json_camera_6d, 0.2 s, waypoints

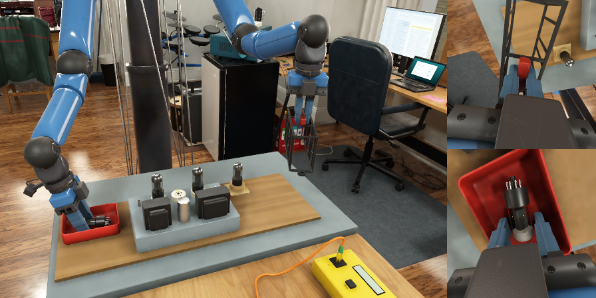R -366 195 913, 25 84 49, 14 47 -87, 39. L 210 -82 924, -2 88 47, -100 -6 7, 14. Base. Camera 634, 2 -89 -46
{"right": {"position": [-0.366, 0.195, 0.913], "rotation": [0.958, -0.288, -0.005, 0.136, 0.466, -0.874], "gripper": 0.039}, "left": {"position": [0.210, -0.082, 0.924], "rotation": [-0.086, 0.467, -0.880, -0.996, -0.056, 0.068], "gripper": 0.014}, "base": [0.000, 0.000, 0.000]}

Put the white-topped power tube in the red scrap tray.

{"right": {"position": [-0.366, 0.193, 0.913], "rotation": [0.958, -0.287, -0.001, 0.139, 0.465, -0.874], "gripper": 0.039}, "left": {"position": [0.210, -0.084, 0.923], "rotation": [-0.101, 0.460, -0.882, -0.995, -0.066, 0.080], "gripper": 0.000}, "base": [0.000, 0.000, -0.001]}
